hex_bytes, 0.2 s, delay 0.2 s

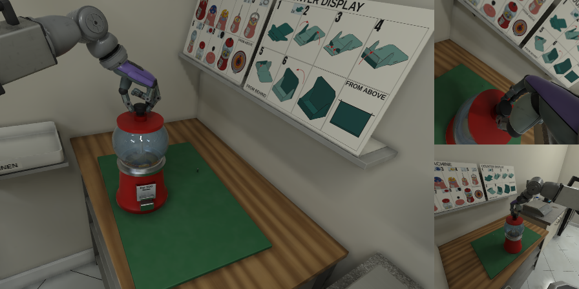R -167 319 691, -1 100 1, 91 1 42, 26, tips 15 25 122, 24 66 123, 6 66 123, -8 28 66, -17 31 57. Base. Camera 646, 6 51 86, 99 -12 0

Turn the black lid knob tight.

80080080080A807B93E02800800800800800800800800800800800800800800800800800800
